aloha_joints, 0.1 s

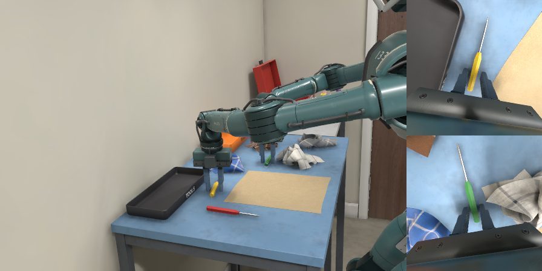R joints 70 45 -86 96 75 -82 -42, 470 -212 15, 0 1 -100, -100 -6 0, 25. L joints 77 9 -92 54 82 -80 -33, 570 56 15, 0 0 -100, -98 -18 0, 28. Torso joints 373. Base. Camera 142 1076 499, 39 -88 -28, -92 -39 -7
[1.347, 0.150, -1.598, 0.944, 1.423, -1.390, -0.578, 0.26, 1.225, 0.782, -1.494, 1.672, 1.315, -1.427, -0.734, 0.22, 0.373, 0.000, 0.000, 0.000]

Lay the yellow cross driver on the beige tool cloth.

[1.347, 0.150, -1.598, 0.943, 1.423, -1.391, -0.578, 0.22, 1.225, 0.782, -1.494, 1.672, 1.316, -1.428, -0.734, 0.19, 0.373, 0.000, 0.000, 0.000]
